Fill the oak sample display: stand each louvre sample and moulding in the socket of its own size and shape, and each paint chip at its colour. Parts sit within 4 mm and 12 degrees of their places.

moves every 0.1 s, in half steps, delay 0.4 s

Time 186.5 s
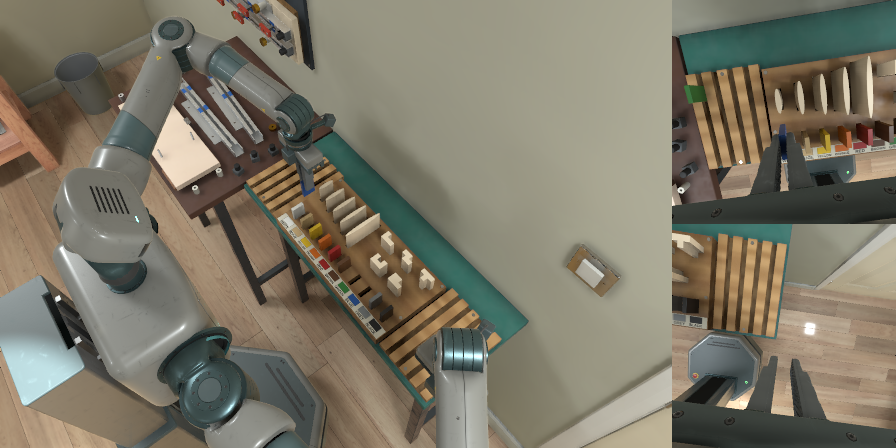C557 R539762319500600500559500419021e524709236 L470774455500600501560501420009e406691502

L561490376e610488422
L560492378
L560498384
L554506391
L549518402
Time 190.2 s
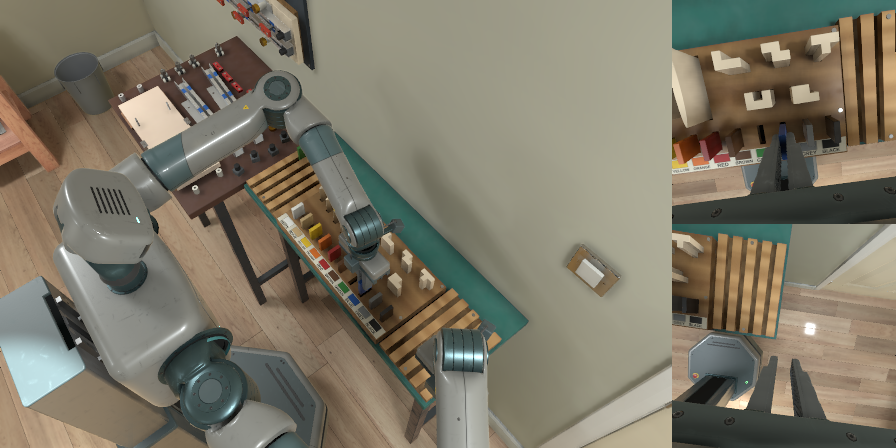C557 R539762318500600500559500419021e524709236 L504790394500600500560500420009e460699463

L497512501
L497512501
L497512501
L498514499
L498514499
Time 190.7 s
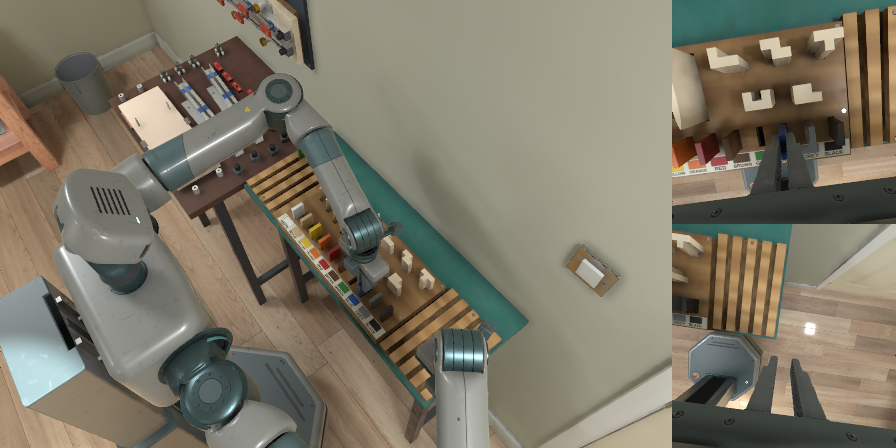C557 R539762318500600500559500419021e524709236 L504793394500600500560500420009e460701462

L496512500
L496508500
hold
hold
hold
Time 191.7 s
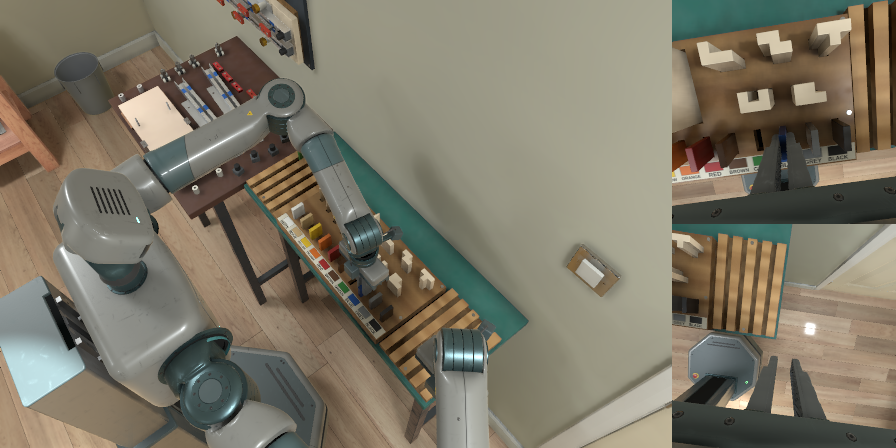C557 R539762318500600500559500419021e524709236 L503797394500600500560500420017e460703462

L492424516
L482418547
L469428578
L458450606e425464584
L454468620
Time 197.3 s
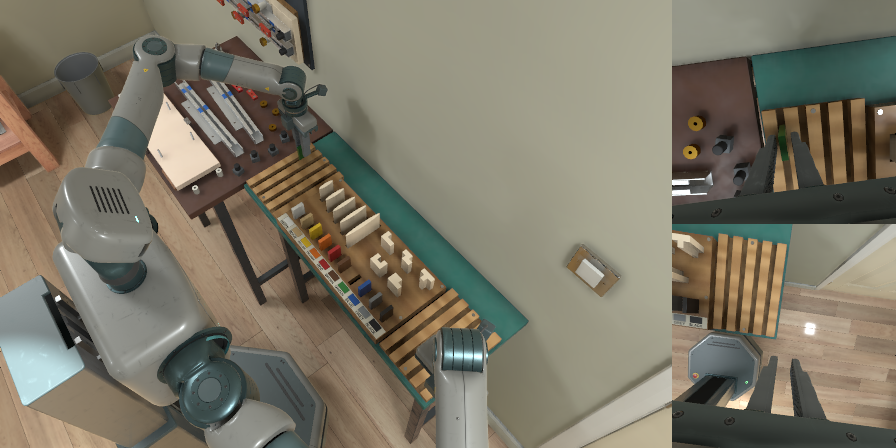C557 R539762319500600500559500419021e524709236 L461798511500600500561500421012e378707510

L498486499
L499468497e503484499
L501438489e496468498
L505412476e502456496
L513398455
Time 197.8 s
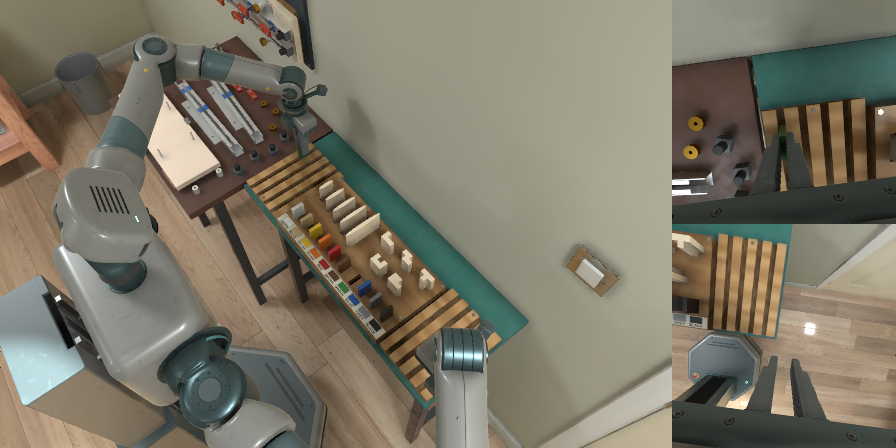C557 R539762319500600500559500419021e524709236 L460798511500600500561500421009e378707510

L518396433
L528410409
L531430393
L537452380e564466486
L538470374e572470483
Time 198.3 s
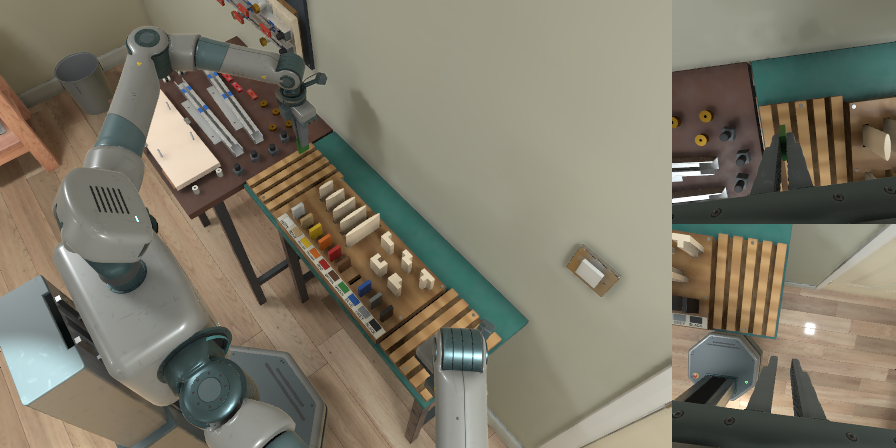C557 R539762319500600500559500419021e524709236 L463781504500600500561500421009e379698509

L540482370e580476481
L540490369e586480477
L540494369498502499500e591484472
L539494368e596484466
L539496368e599486461
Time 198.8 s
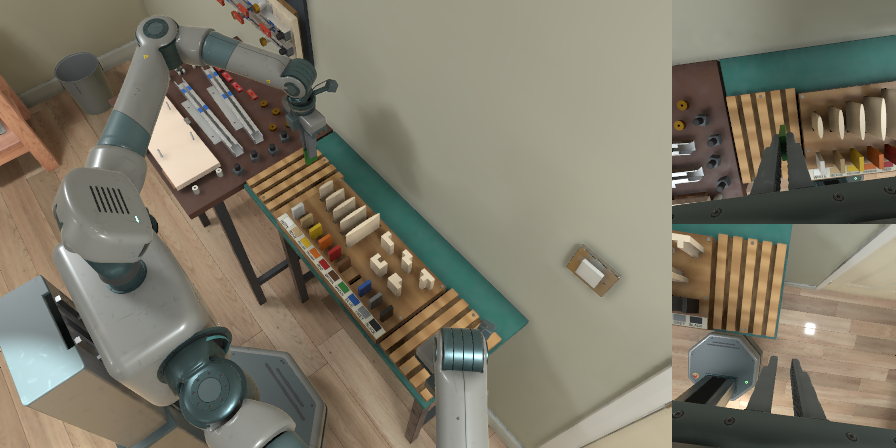C557 R539762319500600500559500419021e524709236 L471770479500600501561501421009e391691506

L539496368e601486455
L540496370e605488448
L540496370498502499500e605492442
L539498372e604492435
L539504372
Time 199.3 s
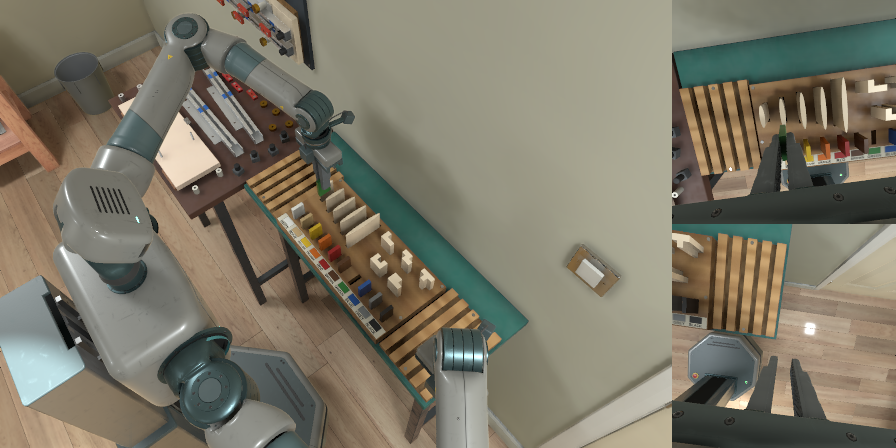C557 R539762318500600500559500419021e524709236 L481770451500600500560501420009e412687499

L535510379
L532518387
L529528403
L525536415e569520440
L519544432
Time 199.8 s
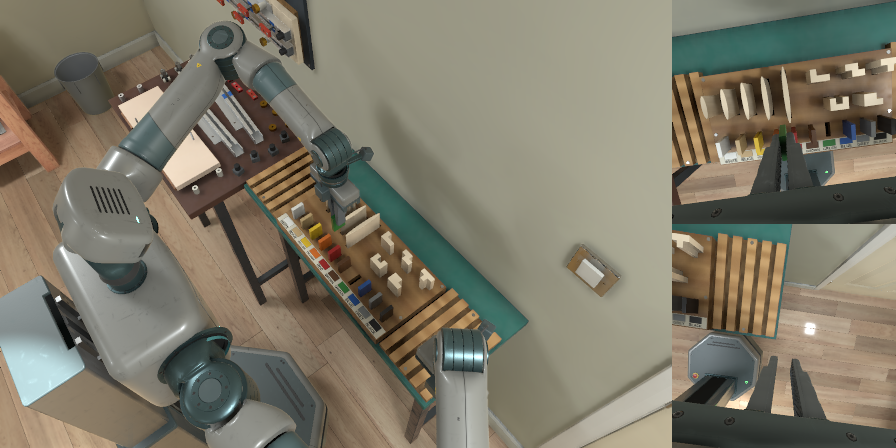C557 R539762318500600500559500419021e524709236 L490770423500600500560500420009e435685485

L514548447
L508550464
L505548476
L502542486
L501534494
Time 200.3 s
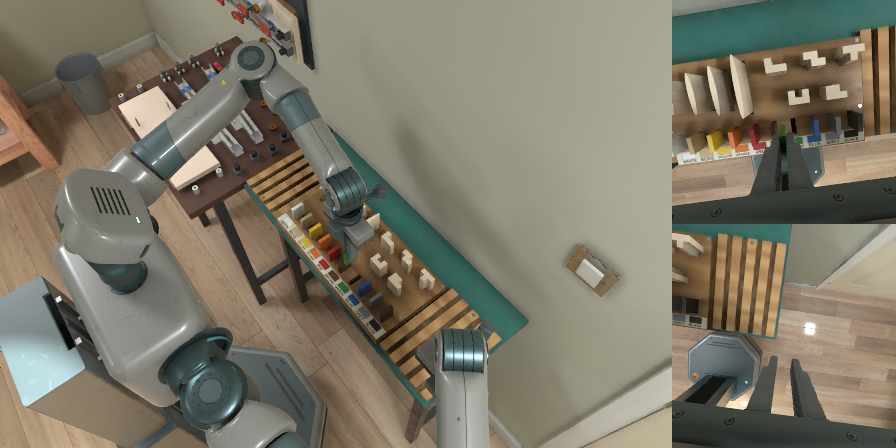C557 R539762318500600500559500419021e524709236 L496778406500600500560500420009e449689473

L497524496
L498516499
hold
hold
hold
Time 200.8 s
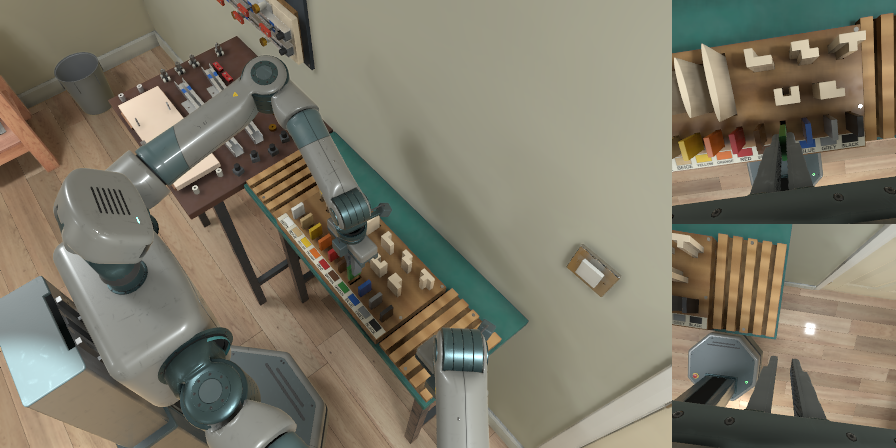C557 R539762318500600500559500419021e524709236 L497787402500600500560500420009e453695471

hold
hold
hold
L495498502
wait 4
L498500499
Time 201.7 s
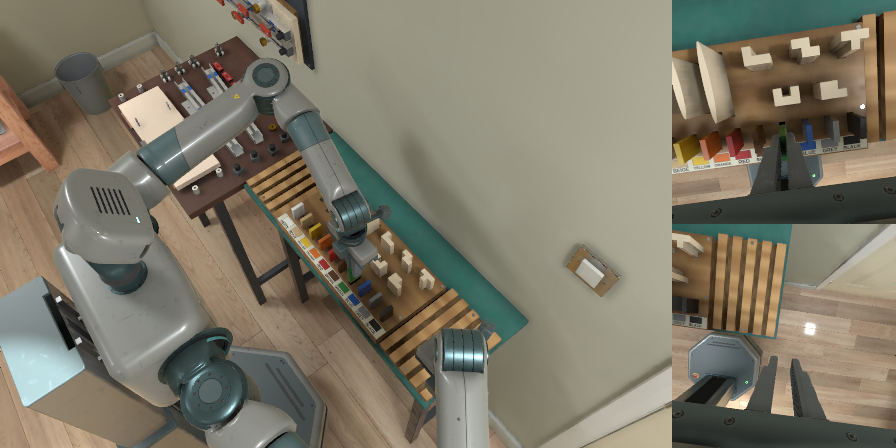C557 R539762318500600500559500419021e524709236 L497788402500600500560500420009e453696471

L497506501
L497510501
L497512501
L497512501
L497512501
L497512501
L497512501
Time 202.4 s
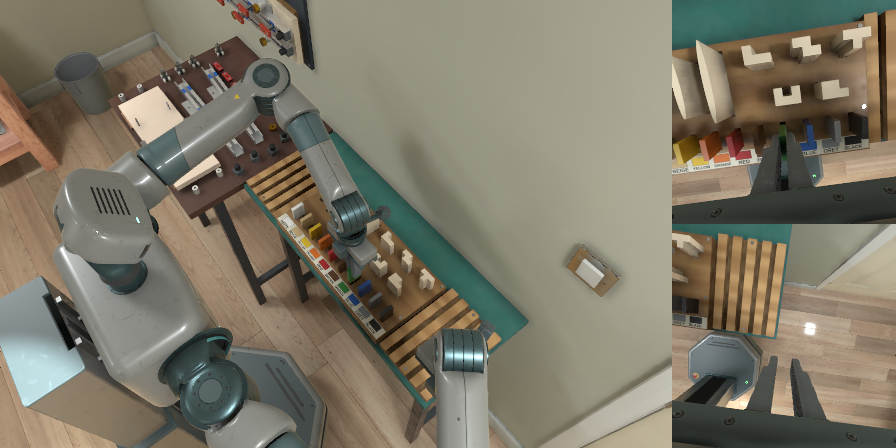C557 R539762318500600500559500419021e524709236 L497790402500600500560500420009e453697471

L498512499
L496512498
L496514500
L497514501
L497514501
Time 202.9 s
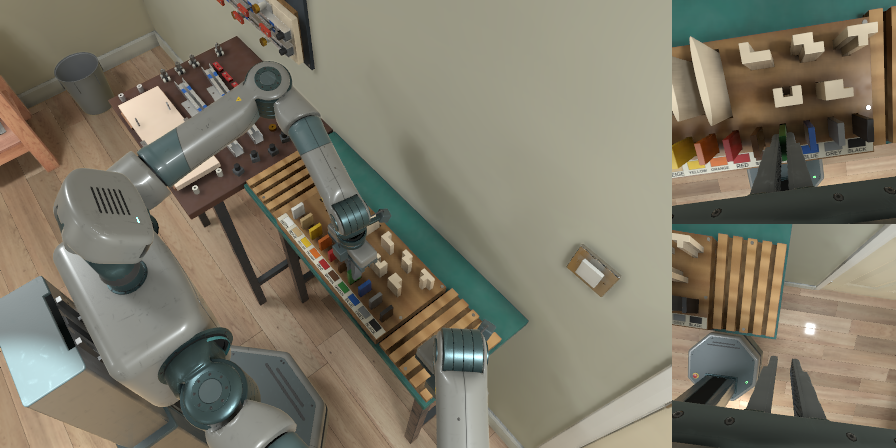C557 R539762318500600500559500419021e524709236 L497793403500600500560500420009e454699471

L497512501
L497508501
hold
hold
L496500500500502500520
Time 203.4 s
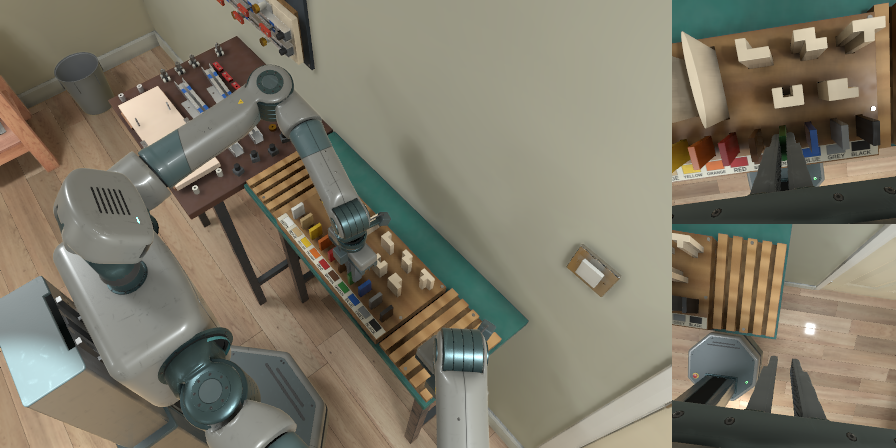C557 R539762318500600500559500419021e524709236 L497796402500600500560500420009e454702471

hold
L498496499500500500500
L498486499
L498474499
L497454501e496466498
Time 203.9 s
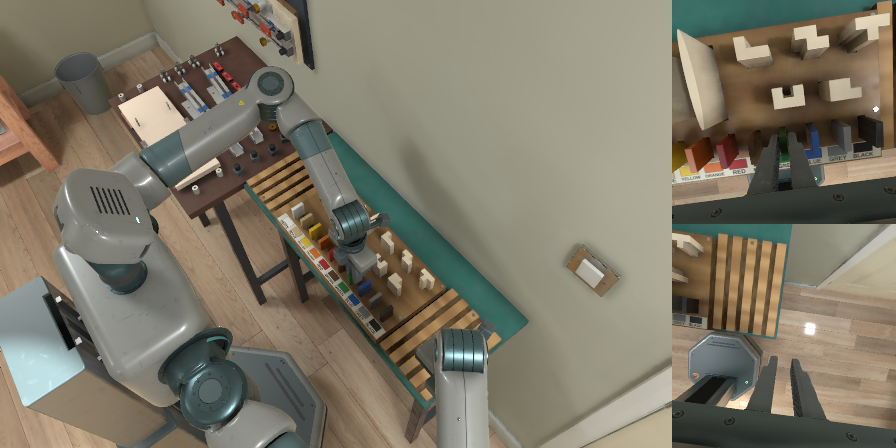C557 R539762318500600500559500419021e524709236 L497797402500600500559500420029e454702471

L497430501
L491412496
L481404489
L469410481
L461422475
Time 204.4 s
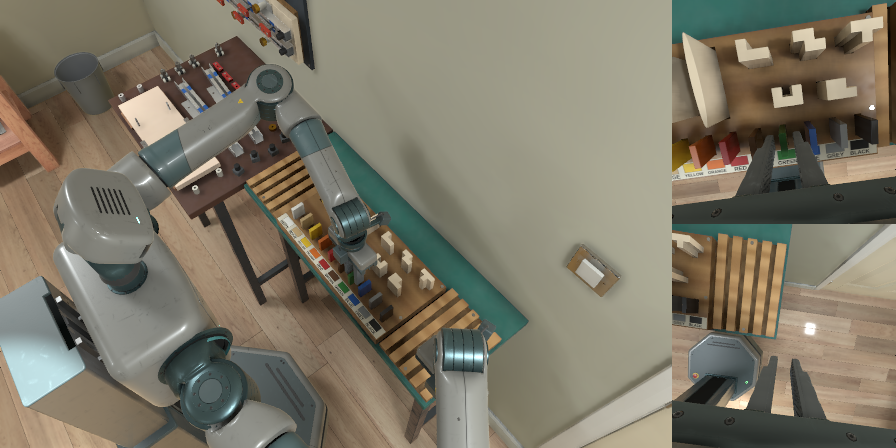C557 R539762318500600500559500419021e524709236 L497792402500600500560500420029e453697471

L459438474
L463454476
L471470482
L479482488
L487490494
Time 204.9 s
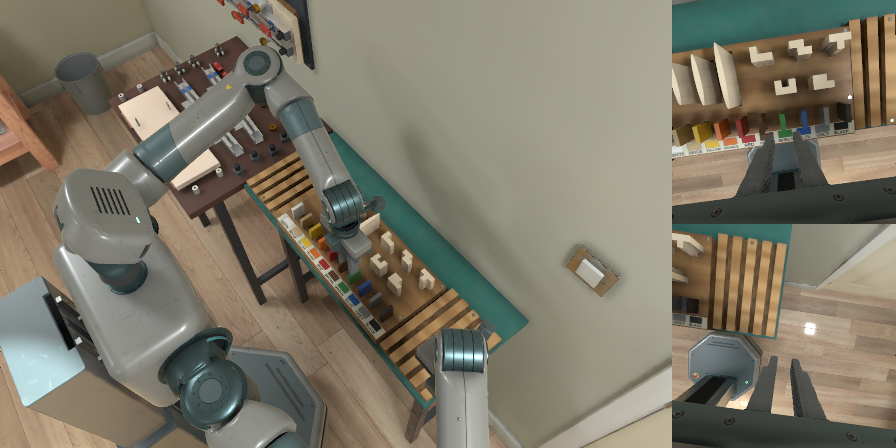C557 R539762318500600500559500419021e524709236 L493774399500600500560500420029e451685470

hold
hold
hold
R497498501500500500540 L496498500500500500540
R497498501500500500540 L496498500500500500540
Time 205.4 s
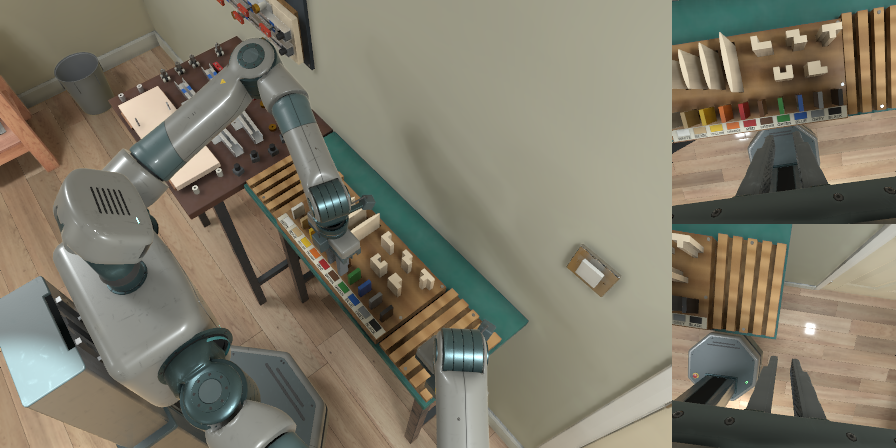C557 R539762318500600500559500419021e524709236 L488768396500600500560500420029e450682469

R497498501500500500540 L497498501500500500540
R496498500500500500540 L498498499500500500540
R496498500500500500540 L498498499500500500540
R496496500500500500527 L498498499500500500530e502496496
L497498501
hold
